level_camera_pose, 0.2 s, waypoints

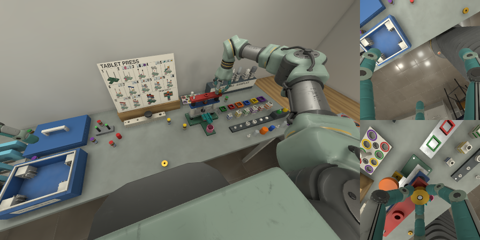R 236 456 595, 0 100 0, 46 0 -89, 26, tips 0 -20 146, 19 10 146, -20 11 147. L -407 231 107, 0 100 0, 95 0 31, 142, tips 0 82 147, 71 -41 147, -71 -41 147. Base. Camera 683, 0 78 62, 100 0 0
R559614399500600500546500411026t500500500i500500500m500500500 L398558277500600500595500531142t500500500i500500500m500500500 B500500500

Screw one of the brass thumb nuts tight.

R559614398500600500488500401011t500513494i479493489m520488489
